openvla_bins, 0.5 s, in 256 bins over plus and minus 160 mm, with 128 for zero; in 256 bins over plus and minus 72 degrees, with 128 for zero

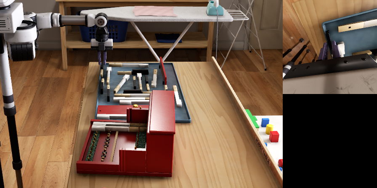R -205 -166 2347, -2 92 40, 100 0 5, 15. Base. Camera 843, 1 -91 -40

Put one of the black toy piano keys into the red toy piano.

128 132 130 128 128 127 15 128 128 128
